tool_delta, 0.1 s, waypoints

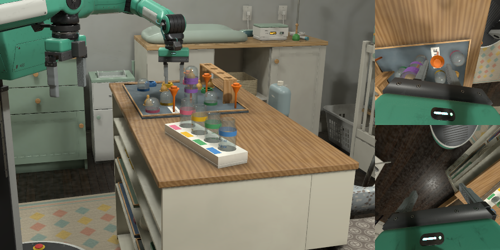R -288 288 1222, 0 100 0, 35 0 94, 110. L -46 413 1871, 1 100 1, -100 1 2, 44. Base. Camera 1385, 0 30 95, 100 -1 0

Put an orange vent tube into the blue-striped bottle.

R500499500 L500500516500500500500 B500500499
